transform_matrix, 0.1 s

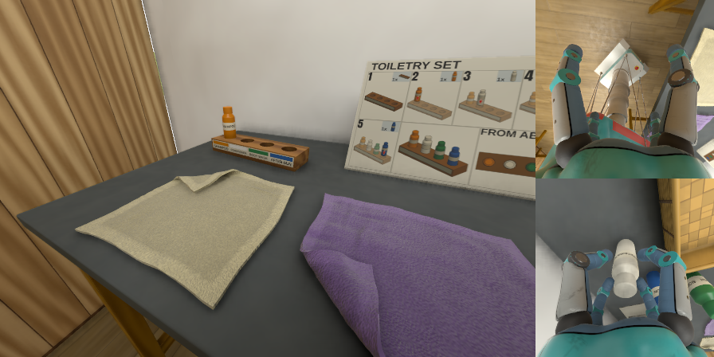R 45 -854 94, 3 -1 -100, 44 90 0, 49, tips 0 -31 123, 32 0 123, 0 32 123, -32 0 123. L 286 224 187, -1 0 -100, 100 1 -1, 126, tips 0 73 123, 73 0 123, 0 -73 123, -73 0 123. Base. Head -25 28. Camera 160 -38 206, 80 -37 -46, -42 -91 0
right matrix: -0.896 0.444 0.025 0.045 0.444 0.896 -0.009 -0.854 -0.027 0.003 -1.000 0.094; gripper: 0.049; thumb: 0.000 -0.031 0.123; index: 0.032 0.000 0.123; middle: 0.000 0.032 0.123; ring: -0.032 0.000 0.123
left matrix: -0.010 1.000 -0.009 0.286 1.000 0.010 0.000 0.224 0.000 -0.009 -1.000 0.187; gripper: 0.126; thumb: 0.000 0.073 0.123; index: 0.073 0.000 0.123; middle: 0.000 -0.073 0.123; ring: -0.073 0.000 0.123
base: 0.000 0.000 0.000
head: -0.432 0.482

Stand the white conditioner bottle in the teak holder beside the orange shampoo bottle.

right matrix: -0.895 0.444 0.024 0.045 0.444 0.896 -0.010 -0.855 -0.026 0.002 -1.000 0.086; gripper: 0.040; thumb: 0.000 -0.026 0.123; index: 0.027 0.000 0.123; middle: 0.000 0.027 0.123; ring: -0.027 0.000 0.123
left matrix: -0.010 1.000 -0.009 0.286 1.000 0.010 0.000 0.225 0.000 -0.009 -1.000 0.187
